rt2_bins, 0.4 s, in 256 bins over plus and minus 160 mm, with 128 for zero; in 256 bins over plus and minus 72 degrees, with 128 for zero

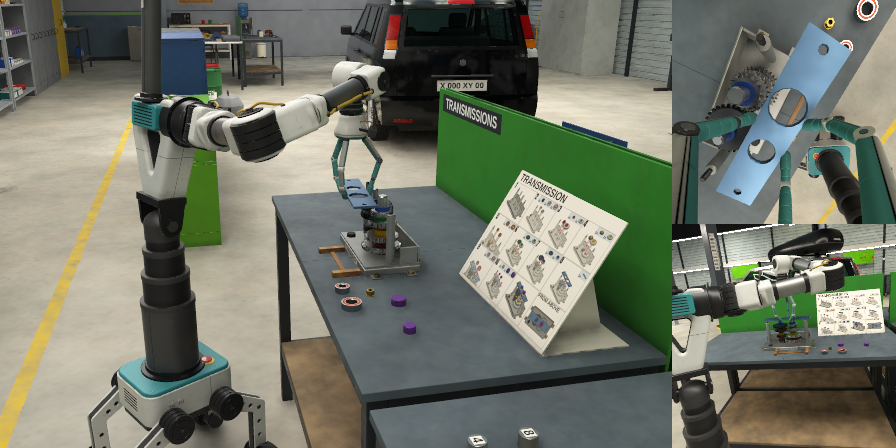R 285 -503 189, 0 0 -100, -83 55 0, 60, tips 0 -47 199, 26 18 198, -26 18 198. Base. Camera -876 -1722 665, 64 70 -32, 74 -67 0

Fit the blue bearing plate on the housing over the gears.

0 166 117 127 128 128 132 189 128 128 128 128 128 128 128 128 128 128 128 128
